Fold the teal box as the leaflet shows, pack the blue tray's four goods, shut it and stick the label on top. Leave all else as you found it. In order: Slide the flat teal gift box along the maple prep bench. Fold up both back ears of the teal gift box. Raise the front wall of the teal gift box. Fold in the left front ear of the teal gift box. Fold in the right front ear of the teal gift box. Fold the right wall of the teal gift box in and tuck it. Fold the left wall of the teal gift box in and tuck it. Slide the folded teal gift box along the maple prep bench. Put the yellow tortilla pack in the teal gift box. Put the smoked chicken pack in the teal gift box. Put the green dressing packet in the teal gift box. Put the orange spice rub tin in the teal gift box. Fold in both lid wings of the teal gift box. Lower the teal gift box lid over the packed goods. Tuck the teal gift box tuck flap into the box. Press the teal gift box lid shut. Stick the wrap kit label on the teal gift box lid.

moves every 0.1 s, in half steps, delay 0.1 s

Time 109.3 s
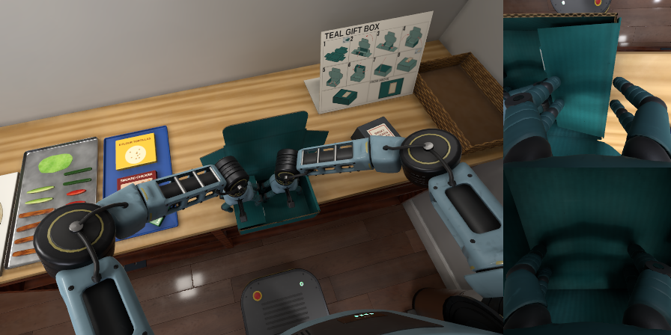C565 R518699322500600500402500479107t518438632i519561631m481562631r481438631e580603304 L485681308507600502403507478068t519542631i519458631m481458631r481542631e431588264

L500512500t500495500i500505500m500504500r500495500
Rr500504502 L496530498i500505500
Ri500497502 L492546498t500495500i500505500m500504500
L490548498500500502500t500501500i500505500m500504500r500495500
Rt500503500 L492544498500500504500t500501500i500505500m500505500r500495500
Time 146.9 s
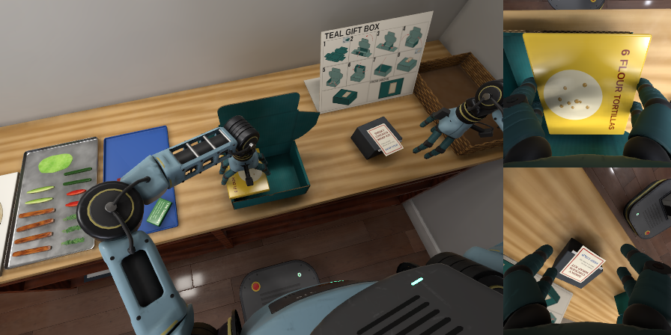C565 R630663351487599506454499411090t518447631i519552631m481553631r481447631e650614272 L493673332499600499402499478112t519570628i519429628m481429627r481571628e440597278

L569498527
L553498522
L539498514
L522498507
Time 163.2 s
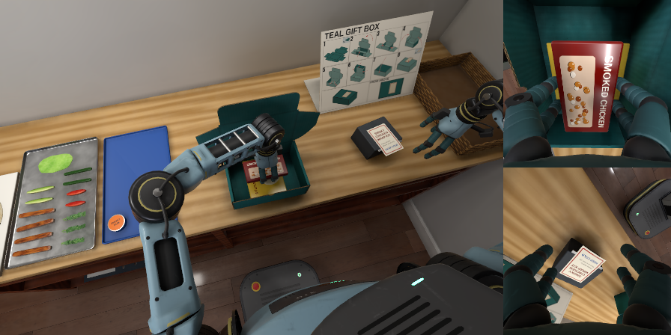C565 R630663351487599506454499411090t518447631i519552631m481553631r481447631e650614272 L503684336500600500478500598069t519542631i519457631m481457631r481542632e450608285

L498554496
L500540496
L498522496
L498510498
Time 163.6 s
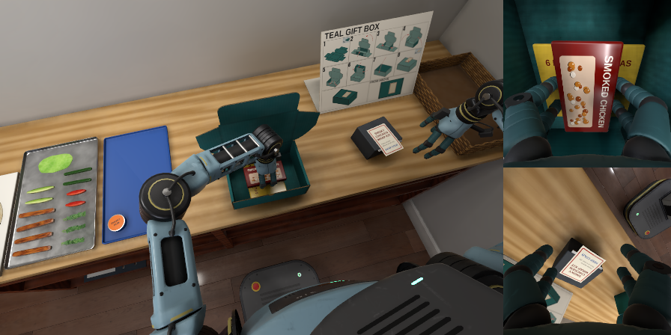C565 R630663351487599506454499411090t518447631i519552631m481553631r481447631e650614272 L503693336500600500478500598069t519542631i519457631m481457631r481542632e451612286

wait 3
Lt500493500i500512500m500512500r500489500
Lt500498500i500504500m500504500r500496500
Lt500501500i500499500m500499500r500501500
Lt500503500i500497500m500497500r500503500
Lt500505500i500495500m500495500r500505500
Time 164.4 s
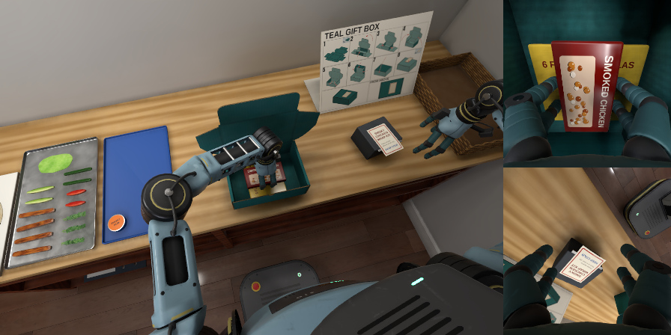C565 R630663351487599506454499411090t518447631i519552631m481553631r481447631e650614272 L503694336500600500478500598072t519544631i519456631m481455631r481544632e451612286

Lt500508500i500492500m500492500r500508500
Li500494500m500494500r500506500
Lt500504500i500497500m500497500
Lt500501500
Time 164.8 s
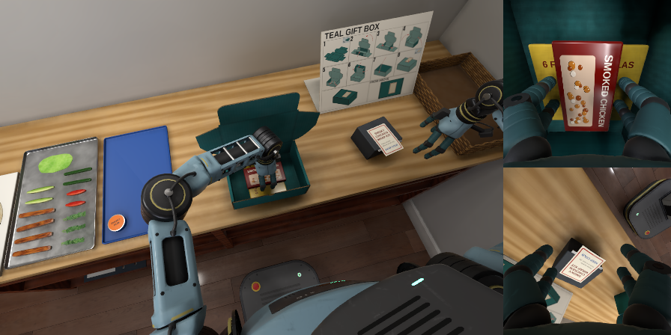C565 R630663351487599506454499411090t518447631i519552631m481553631r481447631e650614272 L503694336500600500478500598086t519551631i519449631m481449632r481550632e451612286

hold
L500496496
L500480496
L498458498
L498432498
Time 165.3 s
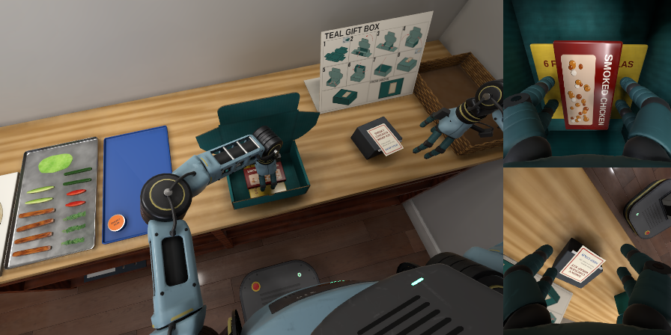C565 R630663351487599506454499411090t518447631i519552631m481553631r481447631e650614272 L503691336500600500478500598086t519552631i519449631m481449632r481551632e451611286

L494414494500498500500
L473404487500492500500e471444481
L445406477500484500500
L412432466500476500500
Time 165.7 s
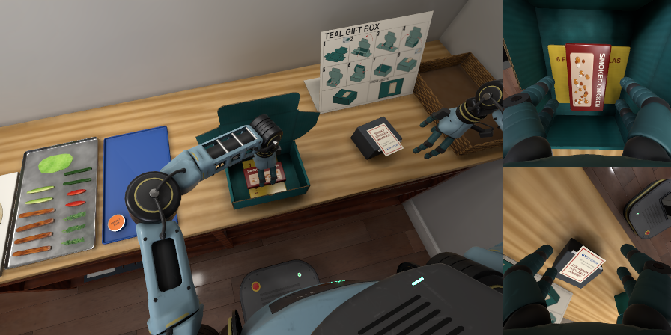C565 R630663351487599506454499411090t518447631i519552631m481553631r481447631e650614272 L498675334500600501473499596086t519552631i519449631m481449632r481551632e446602283

L388462455498470500500
L374486452498464500500
L370498450498462500500
L370504450498462500500
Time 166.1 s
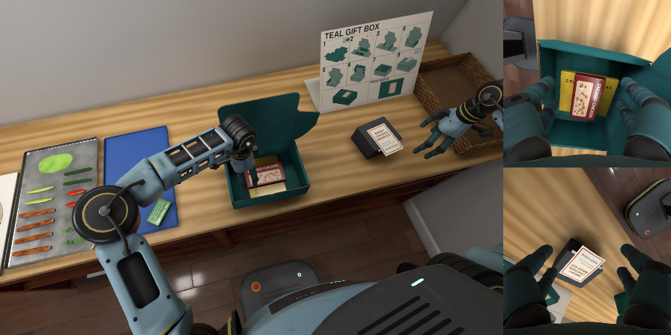C565 R630662351487599506454499411090t518447631i519552631m481553631r481447631e650614272 L481671328500600501457499590086t519552631i519449631m481449632r481551632e430598272

L370508450498462500500
L368512452498460500500
L366516454498460500500e434510419
L366518456498460500500
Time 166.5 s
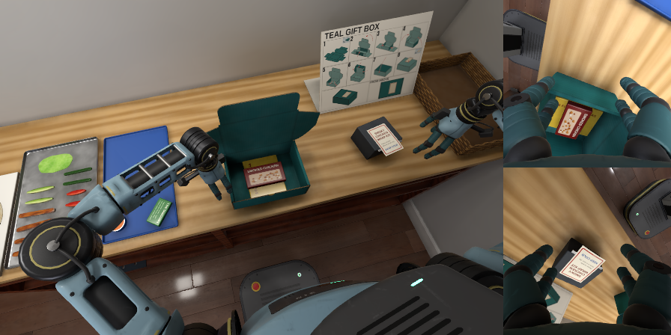C565 R630663351487599506454499411090t518447631i519552631m481553631r481447631e650614272 L459673320501600500438500578086t519552631i519449631m481449632r481551632e416600258

L366520456500458502500
L368520456500458502500
L368520456500458502500
L374520460498460502500
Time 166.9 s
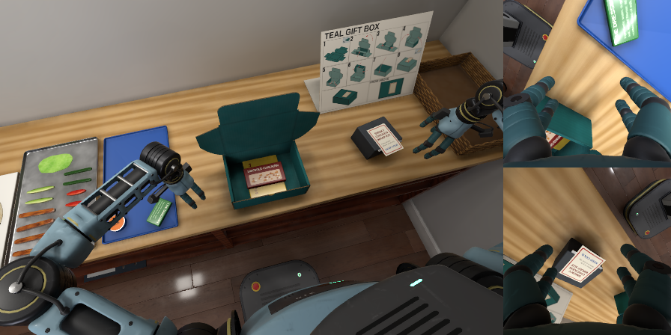C565 R630662351487599506454499411090t518447631i519552631m481553631r481447631e650614272 L434677312501600501419500559086t519552631i519449631m481449632r481551632e407603244

L380520462498462502500
L394518465498466502500
L411516470500472502500
L431510477500478502500
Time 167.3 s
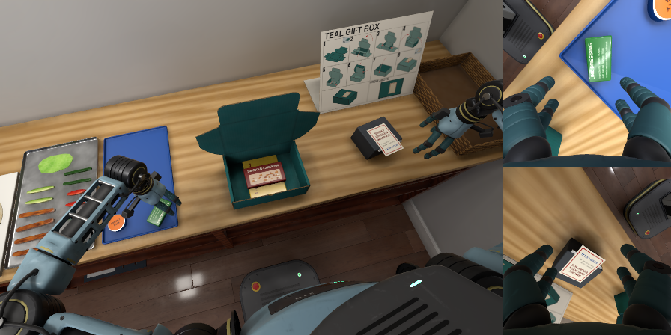C565 R630662351487599506454499411090t518447631i519552631m481553631r481447631e650614272 L417680307500600500409500542086t519552631i519449631m481449632r481551632e404607234

L449508482500484500500
L469504489
L486502493
hold
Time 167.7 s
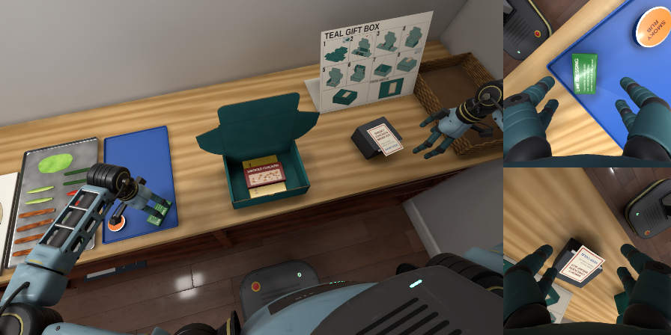C565 R630662351487599506454499411090t518447631i519552631m481553631r481447631e650614272 L412680305501600500407501537086t519552631i519449631m481449632r481551632e403609230

hold
hold
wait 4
L502512500t500495500i500504500m500503500r500497500
L502526498
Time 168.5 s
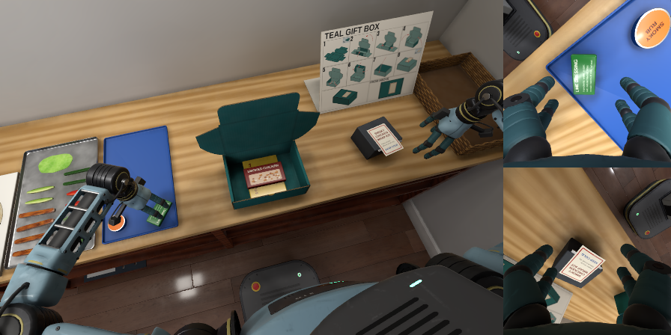C565 R630662351487599506454499411090t518447631i519552631m481553631r481447631e650614272 L412681305501600500407500537085t519551631i519449631m481449632r481551632e403609231

L502540498t500495500i500504500
L500548496t500495500i500504500m500503500r500497500
L500548498t500496500i500504500m500503500r500497500
L500546496i500504500m500504500r500497500
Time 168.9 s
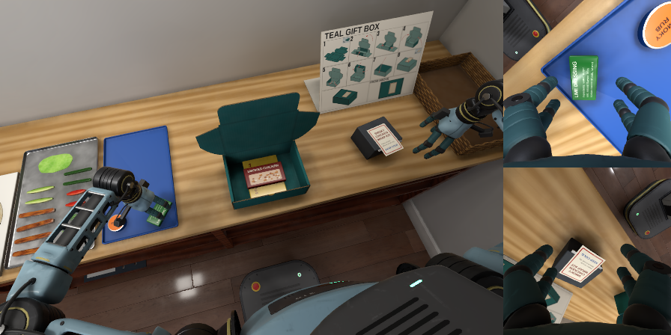C565 R630662351487599506454499411090t518447631i519552631m481553631r481447631e650614272 L412688305500600500407500537074t519544631i519454631m481453632r481547632e403610232

L502540498r500497500
L500534498m500504500r500497500
L500528498t500498500i500503500m500502500r500498500e500514508
L498522498t500493500i500509500m500507500r500493500e500516506
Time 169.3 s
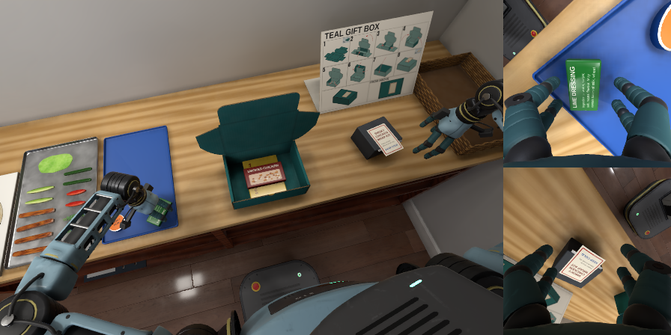C565 R630662351487599506454499411090t518447631i519552631m481553631r481447631e650614272 L412695305501600500407500537069t519542631i519457631m481456632r481544632e403612234

L496516498t500498500i500503500m500502500r500498500
L492510500t500502500i500499500m500500499
L490508502t500504500
L492510502
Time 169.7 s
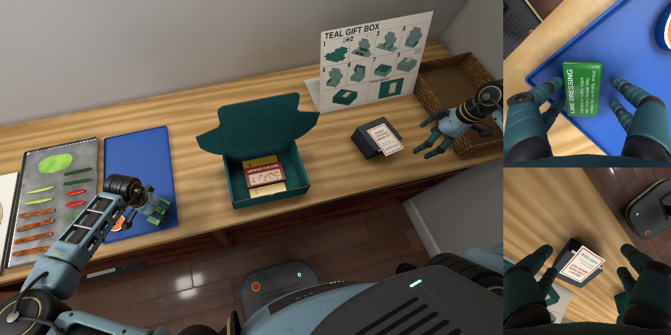C565 R630662351487599506454499411090t518447631i519552631m481553631r481447631e650614272 L411697306501600500407500537068t519542631i519458631m481457631r481542632e403614234

L496508500m500499500
hold
Li500499500
L500500498r500501499
hold
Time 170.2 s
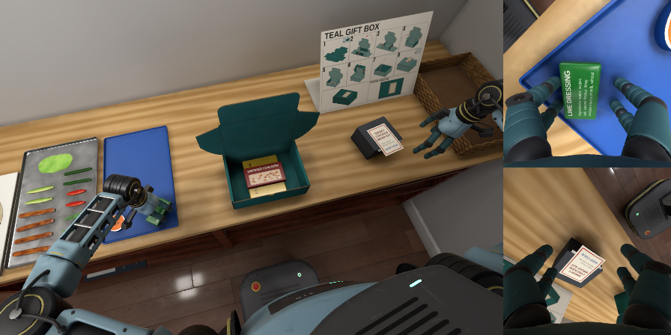C565 R630662351487599506454499411090t518447631i519552631m481553631r481447631e650614272 L410698306501600500407500537069t519543631i519457631m481457631r481543631e404614235

hold
Lt500488500i500511500m500512500r500489500
Lr500487500
Lt500488500i500511500m500512500r500488500
Lt500499500i500502500m500502500r500498500
Lt500494499i500509499m500509499r500492499
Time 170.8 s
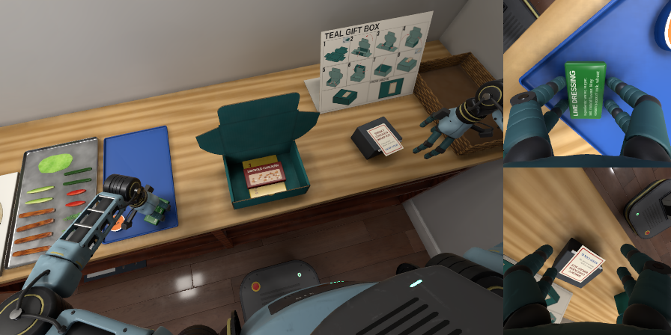C565 R630662351487599506454499411090t518447631i519552631m481553631r481447631e650614272 L410698306500600500407500537049t519532631i519467631m481467631r481532631e404614235

Lt500491498i500515497m500514497r500486497
Lt500488497i500518496m500518496r500482496
hold
hold
Lt500491498
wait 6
L500492498
L500480498
L502462498500502500500
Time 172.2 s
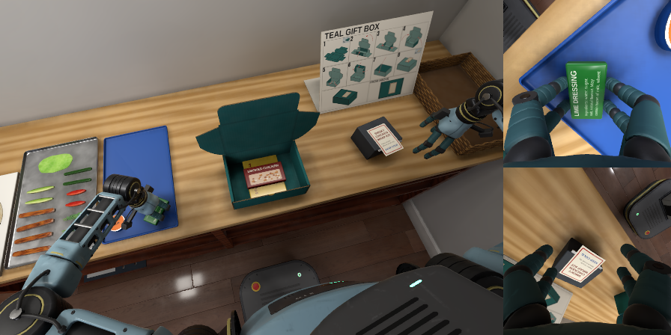C565 R630662351487599506454499411090t518447631i519552631m481553631r481447631e650614272 L410697306501600500407500537044t519529630i519469631m481469631r481530631e404614235

L508444500500504500500
L528436505500512500500
L557438513500522500500
L585448522500532500500
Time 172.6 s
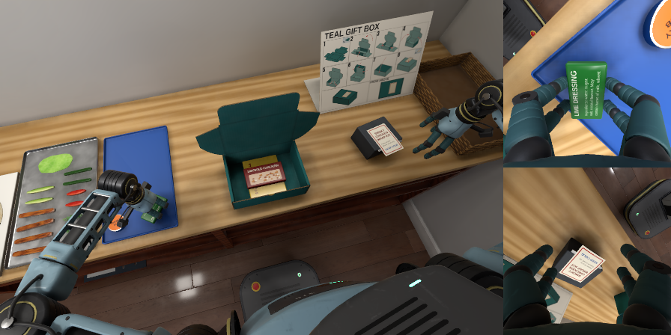C565 R630662351488599506454499411090t518447631i519552631m481553631r481447631e650614272 L413689306500600500409500541044t519529630i519469631m481469631r481530631e403612233

L603458529500540500500
L614464531500544500500
L618468531500546500500e525476569
L620468530500546500500e529476571
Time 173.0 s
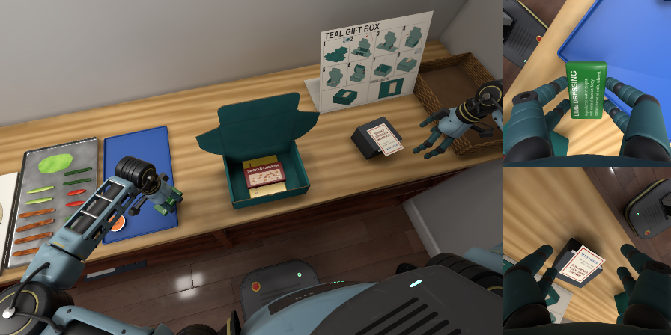C565 R630662351488599506454499411090t518447631i519552631m481553631r481447631e650614272 L432681312500600500422500563044t519529630i519469631m481469631r481530631e406609242

L620468530500548500500e536474574
L620468532500546498500e542478576
L620468532500546498500e550478580
L622472534500544498500
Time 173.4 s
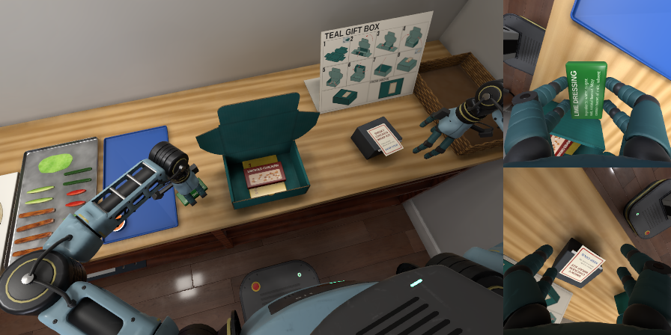C565 R630662351488599506454499411090t518447631i519552631m481553631r481447631e650614272 L450677317500600500440500580044t519529630i519469631m481469631r481530631e413604255

L624476534500540498500
L626482536502534498500
L628488538502528498500
L626494540502524498500
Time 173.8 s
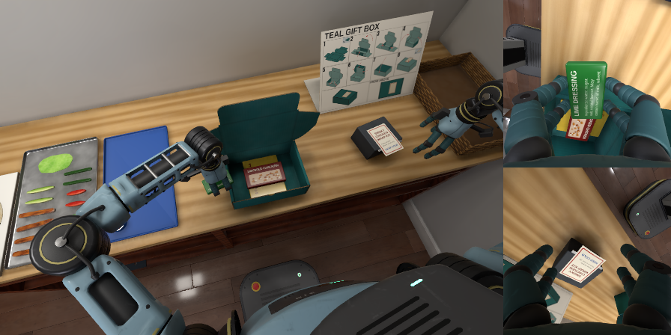C565 R630663351488599506454499411090t518447631i519552631m481553631r481447631e650614272 L471673324500600500459500591044t519529630i519469631m481469631r481530631e424603269

L626500542502520498500
L622502540502516500500
L618502539502514500500
L606502535502512500500
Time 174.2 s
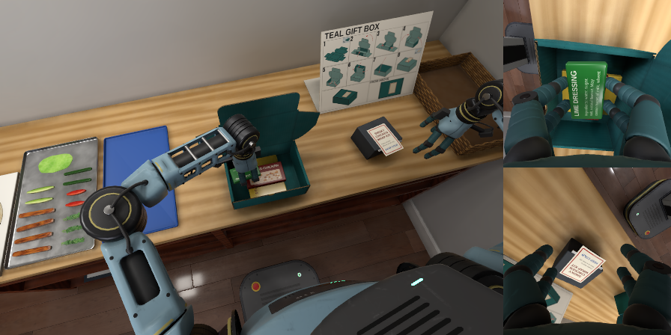C565 R630663351488599506454499411090t518447631i519552631m481553631r481447631e650614272 L493673331500600499471500596044t519529630i519469631m481469631r481530631e440604281

L591502530502510498500
L571502523502508498500
L553502518502506498500
L535500512
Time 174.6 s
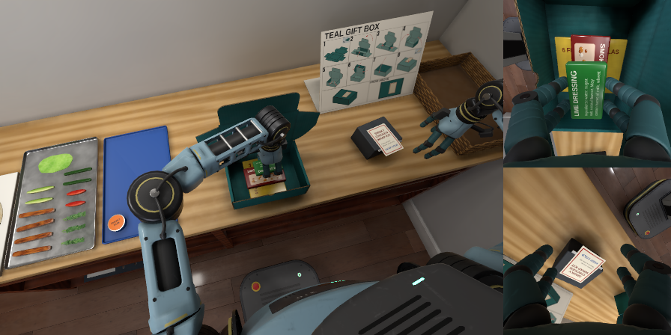C565 R630663351487599506454499411090t518447631i519552631m481553631r481447631e650614272 L509673337500600499477501597044t519529630i519469631m481469631r481530631e453606286

L518500505
hold
hold
hold
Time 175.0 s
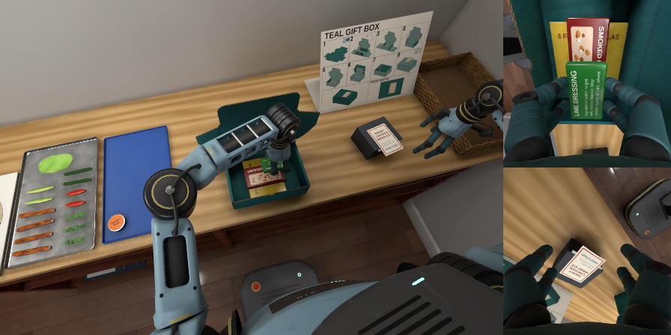C565 R630663351487599506454499411090t518447631i519552631m481553631r481447631e650614272 L512673338500600500478500598044t519529630i519469631m481469631r481530631e456607287

hold
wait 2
L496498498
hold
hold
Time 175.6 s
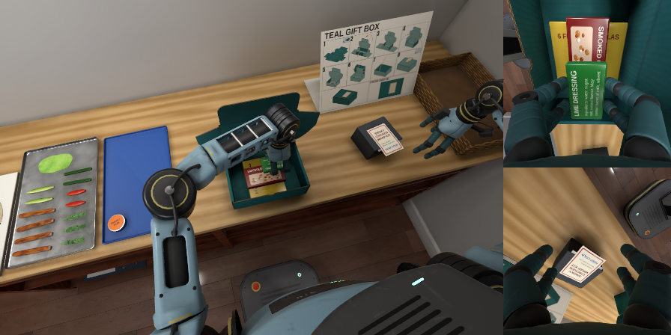C565 R630663351487599506454499411090t518447631i519552631m481553631r481447631e650614272 L512673338500600500478500597044t519529630i519469631m481469631r481530631e456607286

L498498496
hold
hold
L498514496
L498532498
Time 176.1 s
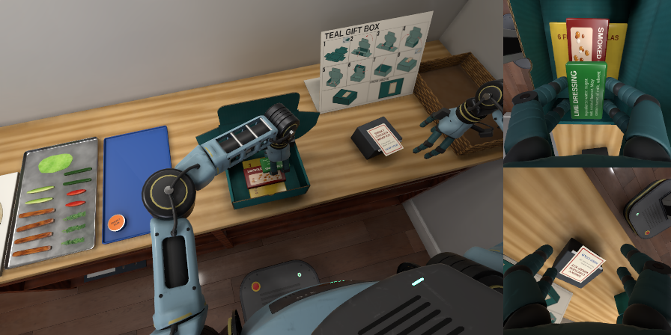C565 R630663351487599506454499411090t518447631i519552631m481553631r481447631e650614272 L512674338500600500478500597044t519529630i519469631m481469631r481530631e455607286

L498550498
L498558498e512522505
L500556496
L500550496
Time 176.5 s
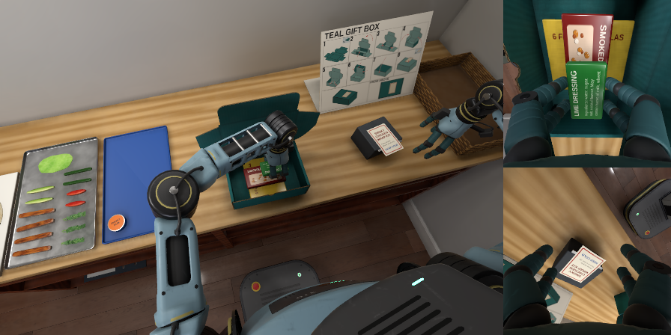C565 R630662351487599506454499411090t518447631i519552631m481553631r481447631e650614272 L512683338500600500478500597044t519529630i519469631m481469631r481530631e457610287

L500540496
L498532496
L498518498
hold
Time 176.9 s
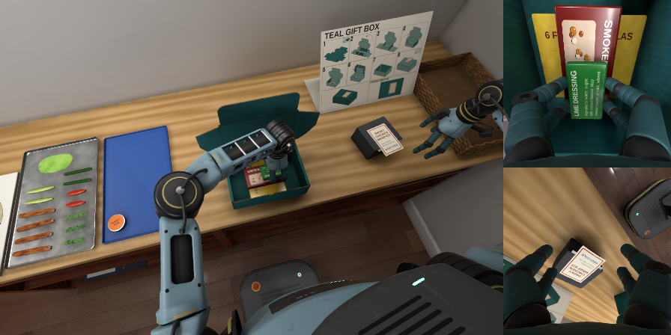C565 R630663351487599506454499411090t518447631i519552631m481553631r481447631e650614272 L512689338500600500478500597044t519529630i519469631m481469631r481530631e457613287

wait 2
L498498496t500494499i500512497m500512497r500488497
Lt500498499i500504499m500504499r500496499
Lt500501500i500499500m500499500r500501500
Lt500503500i500497500m500497500r500503500
Lt500505500i500495500m500495500r500505500
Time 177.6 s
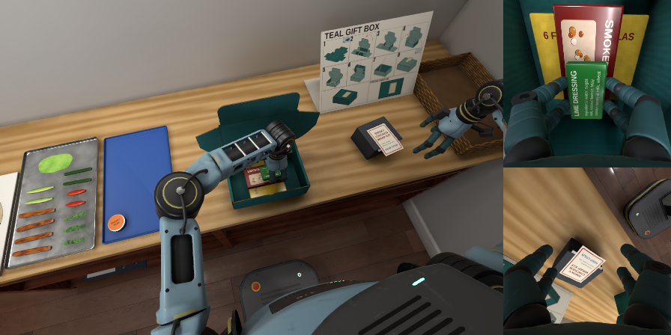C565 R630663351487599506454499411090t518447631i519552631m481553631r481447631e650614272 L512689338500600500478500597048t519531630i519467631m481467631r481532631e457613287

Lt500511500i500490500m500490500r500511500
Lt500509500i500492500m500492500r500509500
Li500495500m500495500r500506500
Lt500501501
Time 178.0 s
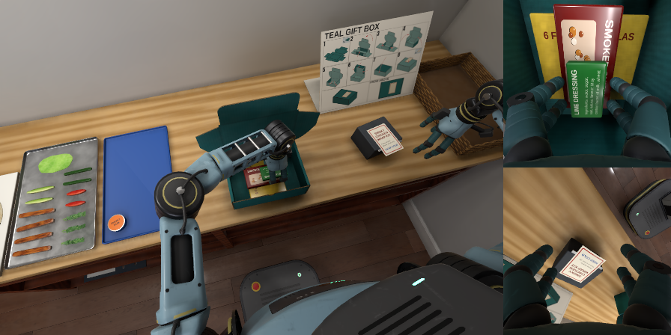C565 R630663351487599506454499411090t518447631i519552631m481553631r481447631e650614272 L512689338500600500478500597065t519541630i519460631m481460631r481540631e457613287

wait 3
L498496498
L498478498
L498456498
L492430494
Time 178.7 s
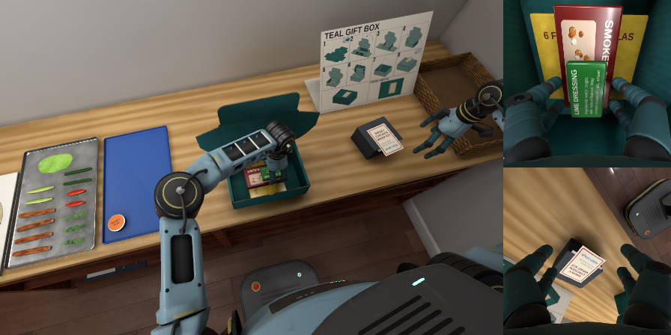C565 R630663351487599506454499411090t518447631i519552631m481553631r481447631e650614272 L512687338500600500478500597065t519541631i519459631m481459631r481541631e457612287

L479416489
L449420478
L414438468
L386462459
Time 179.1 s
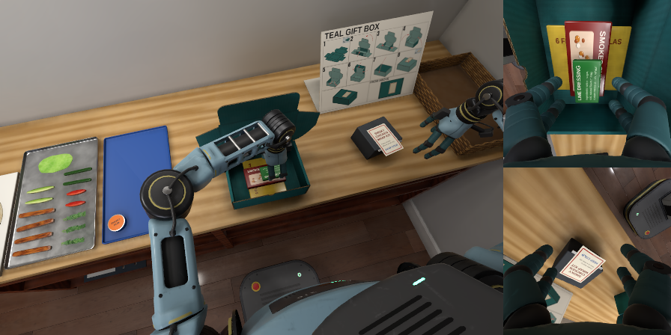C565 R630663351487599506454499411090t518447631i519552631m481553631r481447631e650614272 L507675336500600501478499597065t519541631i519459631m481459631r481541631e449605284

L372482454
L366496452
L366500452
L366504452
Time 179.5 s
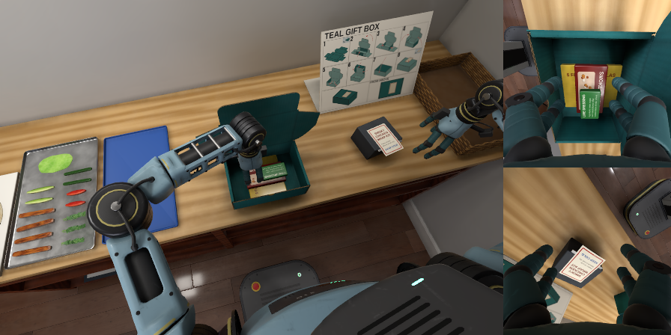C565 R630662351487599506454499411090t518447631i519552631m481553631r481447631e650614272 L486671329501600501478499597065t519541631i519459631m481459631r481541631e430603274

L366506452
L364508452e422504416
L364510452
L362512454
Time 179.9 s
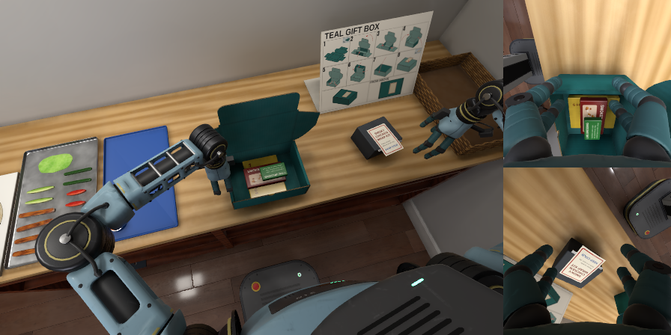C565 R630663351487599506454499411090t518447631i519552631m481553631r481447631e650614272 L461672321501600501478499598065t519541631i519459631m481459631r481541631e416604259

L364514456
L364516456
L364518456
L364518456
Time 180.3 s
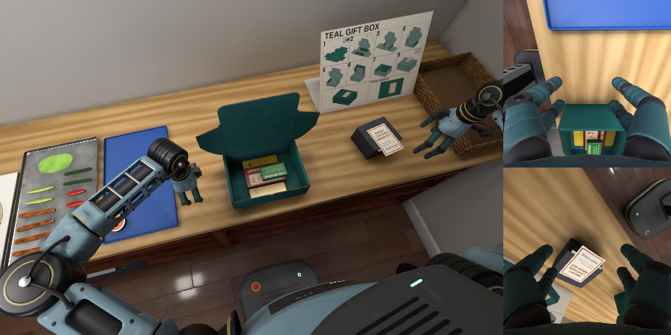C565 R630662351487599506454499411090t518447631i519552631m481553631r481447631e650614272 L441674315501600501478500598065t519541631i519459631m481459631r481541631e407607244

L364516456
L364514458
L366514458e487512441
L366516458e492508448
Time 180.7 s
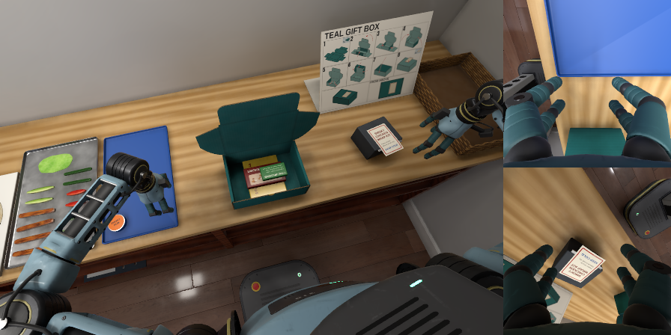C565 R630662351487599506454499411090t518447631i519552631m481553631r481447631e650614272 L416678307501600500478500598065t519541631i519459631m481459631r481541631e403611232

L366516458
L370514458
L378514462
L392512465
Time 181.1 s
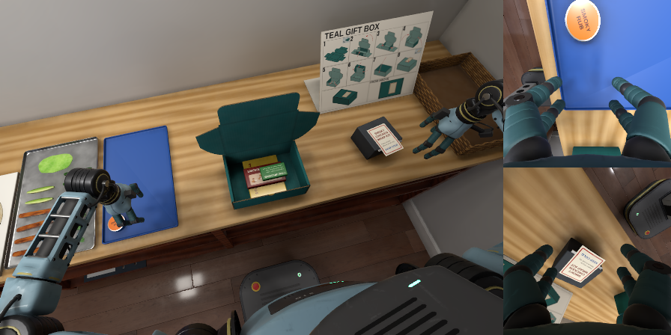C565 R630662351487599506454499411090t518447631i519552631m481553631r481447631e650615273 L396680301501600500478500598065t519541631i519459631m481459631r481541631e402613225

L409510472
L429506477
L447504484
L469502489
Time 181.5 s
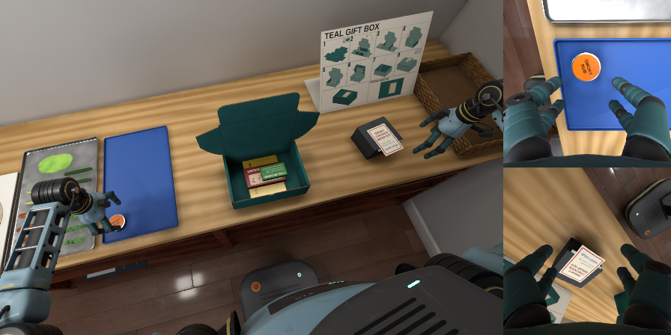C565 R629662351487599506454499411090t518447631i519552631m481553631r481447631e649615273 L381682296501600500478500598065t519541631i519459631m481459631r481541631e402614224

hold
hold
hold
hold
L500500498
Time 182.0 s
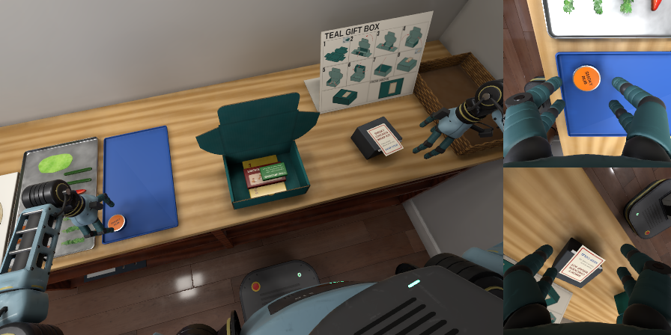C565 R630662351487599506454499411090t518447631i519552631m481553631r481447631e649615273 L378682295500600500478500597065t519541631i519459631m481459631r481541631e402614224

hold
L502500498
hold
L502500498
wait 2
L500516498
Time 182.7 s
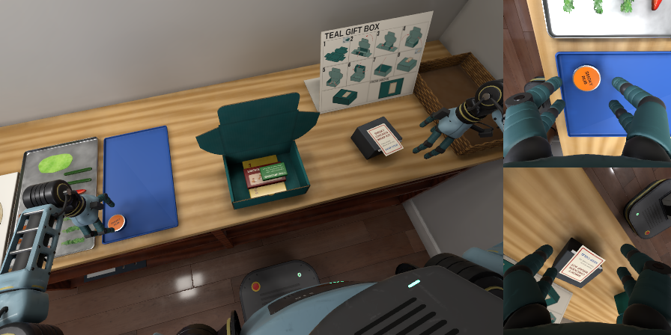C565 R630662351488599506454499411090t518447631i519552631m481553631r481447631e649615273 L378682295500600500478500597065t519541631i519459631m481459631r481541631e402614224

L502534498
L502552498
L502558498
L500556498
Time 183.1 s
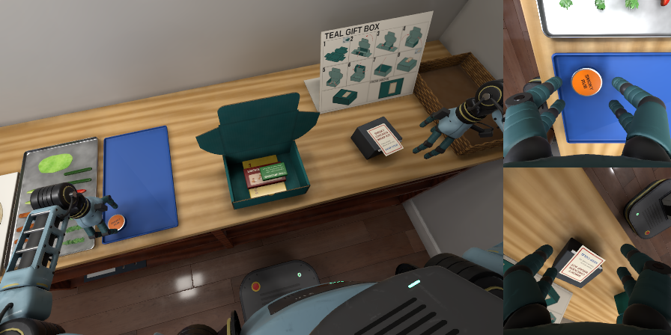C565 R630662351487599506454499411090t518447631i519552631m481553631r481447631e649615273 L379689295501600500478500597065t519541631i519459631m481459631r481541631e402615225

L500548498
L500540496
L502532496
L502520498
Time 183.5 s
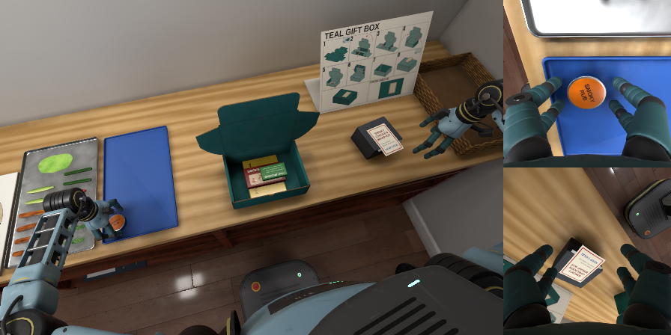C565 R630662351488599506454499411090t518447631i519552631m481553631r481447631e649615273 L379698295501600500478500597065t519541631i519459631m481459631r481541631e402617227

hold
hold
hold
Lt500488500i500512500m500512500r500487500
L500500498
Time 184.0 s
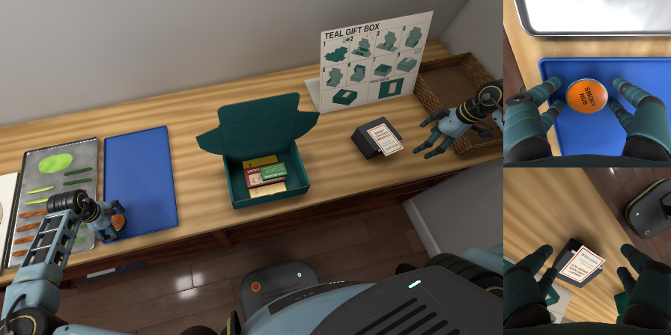C565 R630662351487599506454499411090t518447631i519552631m481553631r481447631e649614273 L379698295500600500478500597057t519536631i519463631m481463631r481536631e402617227

Lt500488500i500512500m500512500r500488500
Lt500498500i500503500m500503500r500497500
Lt500495499i500508499m500508499r500492499
Lt500491498i500514497m500514497r500486497
Lt500490497i500516496m500517496r500483496
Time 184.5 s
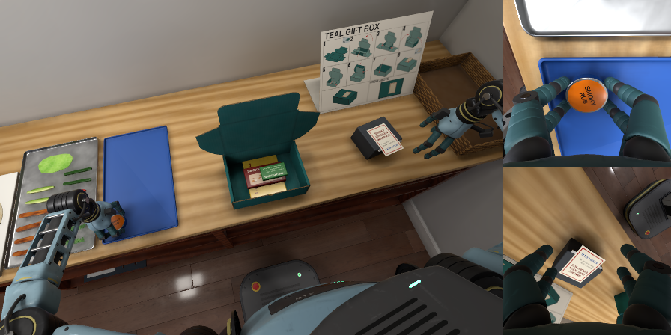C565 R630662351487599506454499411090t518447631i519552631m481553631r481447631e649614273 L379698295500600500478500597042t519529631i519471631m481471631r481529631e402617227

hold
hold
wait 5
L500494498
L500482498
